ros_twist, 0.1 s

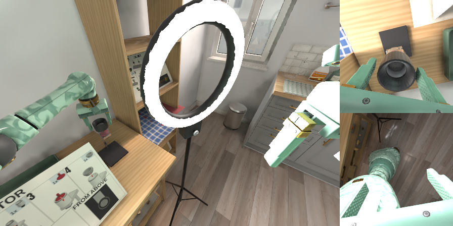R 236 -227 483, 1 0 -100, 0 -100 0, 110. L 564 322 247, -1 1 -100, -44 90 1, 73. Base. Camera 123 -1 665, 78 -1 -62, -1 -100 0

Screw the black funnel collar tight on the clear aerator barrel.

right_twist: {linear: {x: 0.000, y: 0.000, z: 0.000}, angular: {x: 0.00, y: 0.00, z: 0.00}}
right_gripper: {position: 0.110}
left_twist: {linear: {x: 0.003, y: -0.001, z: -0.003}, angular: {x: -0.01, y: -0.05, z: 2.04}}
left_gripper: {position: 0.073}
cmd_vel: {linear: {x: 0.000, y: 0.000}, angular: {z: 0.00}}
